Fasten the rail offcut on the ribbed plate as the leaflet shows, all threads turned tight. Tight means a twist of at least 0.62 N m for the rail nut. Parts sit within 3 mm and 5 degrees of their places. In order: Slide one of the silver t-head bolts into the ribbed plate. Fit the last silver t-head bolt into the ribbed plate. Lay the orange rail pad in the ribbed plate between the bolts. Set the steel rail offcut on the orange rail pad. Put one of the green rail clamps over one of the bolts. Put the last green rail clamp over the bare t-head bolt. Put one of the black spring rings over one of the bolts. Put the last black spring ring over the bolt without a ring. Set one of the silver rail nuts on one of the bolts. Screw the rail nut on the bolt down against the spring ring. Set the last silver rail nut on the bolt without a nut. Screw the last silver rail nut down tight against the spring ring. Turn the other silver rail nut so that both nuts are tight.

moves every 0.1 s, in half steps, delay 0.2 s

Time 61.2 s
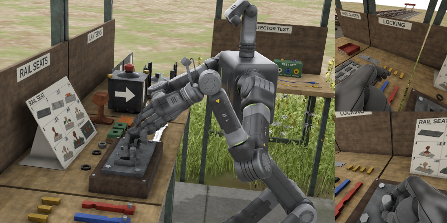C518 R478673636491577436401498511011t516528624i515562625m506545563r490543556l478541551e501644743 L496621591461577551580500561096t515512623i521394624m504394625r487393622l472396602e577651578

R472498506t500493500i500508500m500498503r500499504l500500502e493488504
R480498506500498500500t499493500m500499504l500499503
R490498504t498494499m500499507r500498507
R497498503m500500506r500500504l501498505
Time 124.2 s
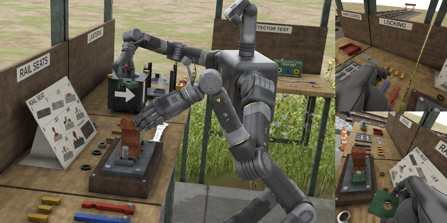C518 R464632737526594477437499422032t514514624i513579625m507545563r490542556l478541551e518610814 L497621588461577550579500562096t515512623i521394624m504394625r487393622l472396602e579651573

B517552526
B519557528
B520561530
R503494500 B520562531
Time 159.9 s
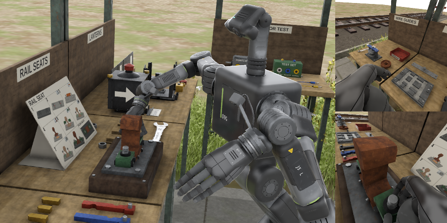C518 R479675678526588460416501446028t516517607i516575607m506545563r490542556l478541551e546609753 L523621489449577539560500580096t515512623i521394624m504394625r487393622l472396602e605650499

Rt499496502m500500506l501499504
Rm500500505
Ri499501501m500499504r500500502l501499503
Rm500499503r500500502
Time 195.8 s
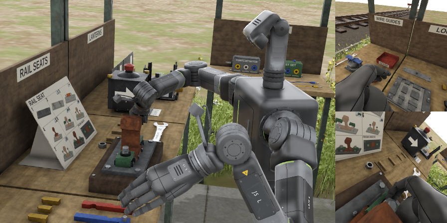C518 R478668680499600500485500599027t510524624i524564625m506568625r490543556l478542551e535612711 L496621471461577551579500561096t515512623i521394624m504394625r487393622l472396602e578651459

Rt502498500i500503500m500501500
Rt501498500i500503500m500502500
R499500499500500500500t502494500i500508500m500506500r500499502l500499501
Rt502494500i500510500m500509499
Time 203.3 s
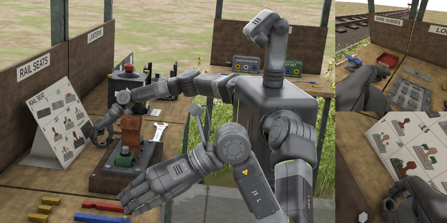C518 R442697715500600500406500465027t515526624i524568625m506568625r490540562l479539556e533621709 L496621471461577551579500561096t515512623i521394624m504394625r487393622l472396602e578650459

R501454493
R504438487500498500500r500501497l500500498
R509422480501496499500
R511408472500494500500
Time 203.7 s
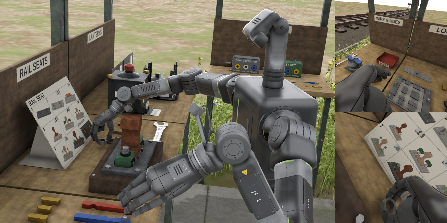C518 R442690714499600500407499464027t515526624i524567626m506568625r491540559l479540553e536617711 L496621471461577551579500561096t515512623i521394624m504394625r487393622l472396602e578650459

R516402462500494500500r499501499l500501499e531464517
R519400453500494500500e532464516
R521406442500492500500
R526410435499492499500t501521494r500502499l500501499
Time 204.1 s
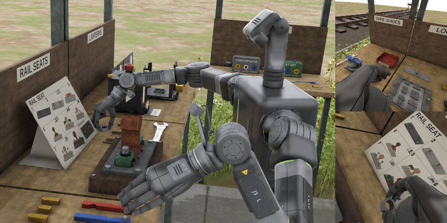C518 R445671707499600500408499461027t515526624i524567626m506567625r490541557l479541552e543610715 L496621471461577551579500561096t515512623i521394624m504394625r487393622l472396602e578651459

R527416428499492499500
R530422422500492500500
R531430415500492500500
R533438411499494499500
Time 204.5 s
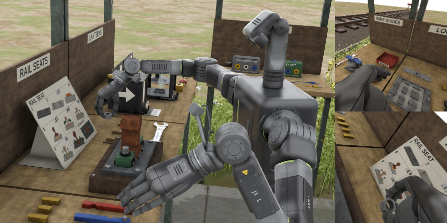C518 R449654695499600500410499456027t515526624i524567626m506568625r490543556l478542551e547607716 L496621471461577551579500561096t515512623i521394624m504394625r487393622l472396602e578650459

R534446410499494499500
R536452405499492499500
R537456401500492500500
R539464400500492500500
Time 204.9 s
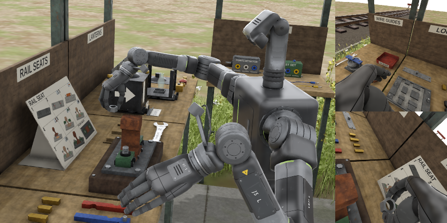C518 R458640675499600500413500451027t514526624i524567626m506568625r490543556l478542551e548606717 L496621471461577551579500561096t515512623i521394624m504394625r487393622l472396602e578650459

R539476400500492500500
R537490404499492499500
R534514410499492499500e475494491
R530540422499492499500e479496493
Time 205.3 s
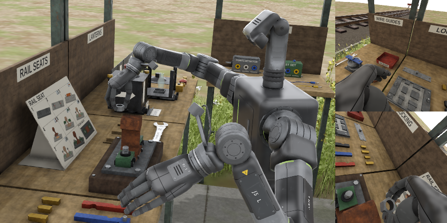C518 R465634656499600501415499447027t514526624i524567626m506568625r490543556l478542551e545605716 L497621471461577551579500561096t515512623i521394624m504394625r487393622l472396602e578651459

R523564441499492499500
R516582459500494500500
R509586477500494500500
R504578490499494501500
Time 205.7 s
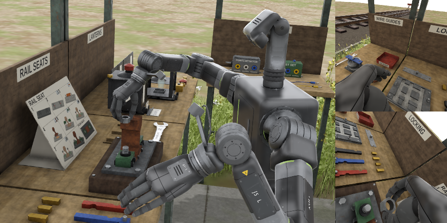C518 R471641639500600500419500442027t514526624i524567626m506568625r490543556l478542551e540604714 L497621471461577551579500561096t515512623i521394624m504394625r487393622l472396602e578651459

R501556499
R501536501500498500500
R500516500t503521494m500490497
R500504500
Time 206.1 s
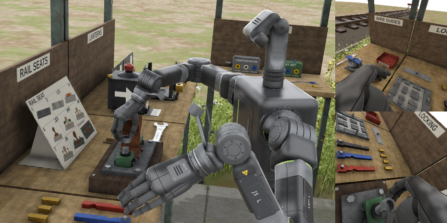C518 R473658636499600500421499439027t514526624i524567626m506568625r490543556l478542551e540608714 L496621471461577551579500561096t515512623i521394624m504394625r487393622l472396602e578650459

hold
hold
hold
R499500501499500499500
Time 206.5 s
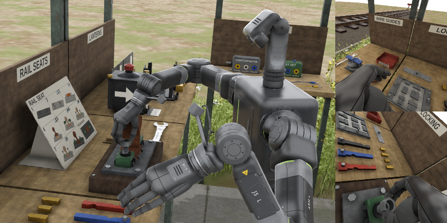C518 R473660636500600500421500439027t515526624i524567626m506568625r490543556l478542551e539609713 L496621471461577551579500561096t515512623i521394624m504394625r487393622l472396602e578650459

R500502503
R500506503499500499500
R499512501499500499500
R499520501i498488496
R500520500
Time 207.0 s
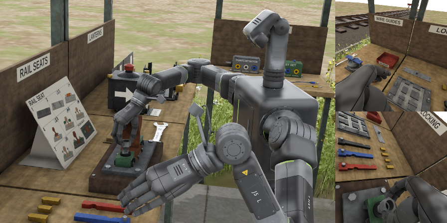C518 R473661636500600499421500439027t515526624i524567626m506568625r490543556l478542551e540609714 L496621471461577551579500561096t515512623i521394624m504394625r487393622l472396602e578650459

R500518500
R500512500
R499506501
hold
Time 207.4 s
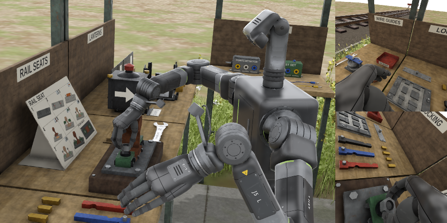C518 R473665636501600499421500439027t515526624i524567625m506567625r490543556l478542551e539610713 L496621471461577551579500561096t515512623i521394624m504394625r487393622l472396602e578650459

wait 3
R500500503
hold
hold
Rt502516496i499491498m500492497
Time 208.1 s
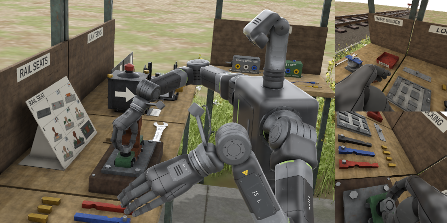C518 R473666636501600499421500439027t515526624i524567625m506567625r490543556l478542551e539610713 L497621471461577551579500561096t515512623i521394624m504394625r487393622l472396602e578650459

Rt500505499i500497499m500497499
Rt500499500i500501500m500501500
Rt500499500i500501500
Rt500499500i500502500m500502500
Rt500498500i500502500m500502500
Rt500494500i500506500m500506500r500499501l500499501
Rt500492500i500508500m500508500r500499502
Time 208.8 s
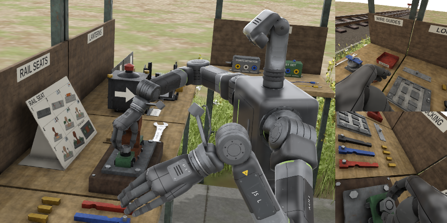C518 R473666637501600499421500439031t515523625i524570625m506570626r490543556l478542551e540610713 L496621471461577551579500561096t515512623i521394624m504394625r487393622l472396602e578650459

Rt500494500i500506500m500506500r500498506l501498505
Rr500499504l500499503
Rr500497504l501499506
Rr500498503
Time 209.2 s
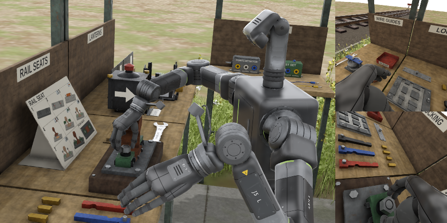C518 R473666637501600499421500439046t515516625i524577625m506577626r490541560l478540554e540610713 L496621471461577551579500561096t515512623i521394624m504394625r487393622l472396602e578650459

R499500499r500499503l501499504
R490500493r500500502l500500502
R483500489501500501500r500500502l500500501
R487500490r500501501
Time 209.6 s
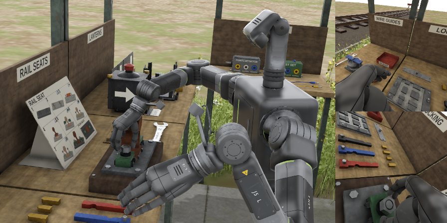C518 R472666636501600499421500439047t515516625i524577625m506577626r490539564l479539559e539610713 L497621471461577551579500561096t515512623i521394624m504394625r487393622l472396602e578650459

Rt500501500r500501501
Rr500501501
Rt500504500
R500498497
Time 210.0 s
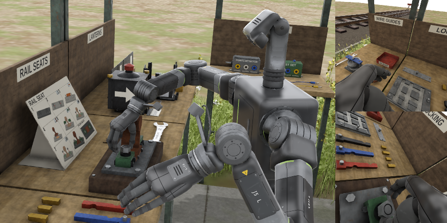C518 R470666635500600500421500439049t515514625i524577625m506577626r490540565l479539559e537610712 L497621471461577551579500561096t515512623i521394624m504394625r487393622l472396602e578650459

R503498486
R504500473t501504500
R497500466t502505499
R486498466t503507499e468496482
R472498474t502510499
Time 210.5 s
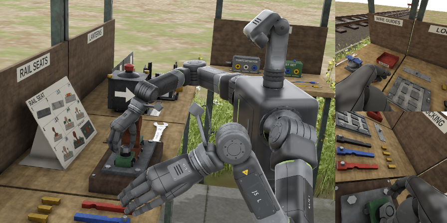C518 R471666633500600500421500439050t513512625i524577625m506577626r490540566l479539559e535611711 L497621471461577551579500561096t515512623i521394624m504394625r487393622l472396602e578650459

R462498484t499511499
R459500501t496510499
R463500517t494507499
R476500530t493501500
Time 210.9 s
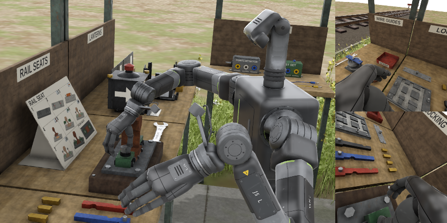C518 R466666626500600500421500439043t521519624i524577625m506577626r490540566l479539559e528610707 L497621470461577551579500561096t515512623i521394624m504394625r487393622l472396602e578650459

R489500537t494498500
R504500538t497495501
R515500533t500494501
R527500521t502493501
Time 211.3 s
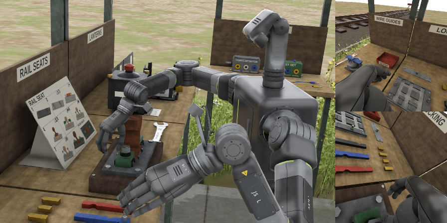C518 R461666632500600500421500439039t513523623i524577625m506577626r490540566l479539559e531610709 L496621471461577551579500561096t515512623i521394624m504394625r487393622l472396602e578650459

R534498511
R533498499t502497500
R531500486t503497500
R524500473t504498500
